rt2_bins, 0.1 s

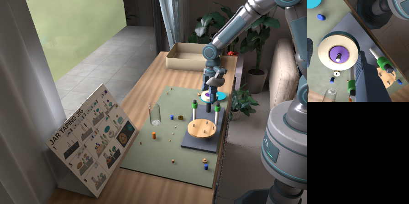R 395 -197 131, -2 12 -99, -17 98 12, 88. Base. Camera 677 841 856, 1 -82 -57, -100 4 -8

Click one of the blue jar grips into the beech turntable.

0 128 129 140 128 128 128 120 128 128 128
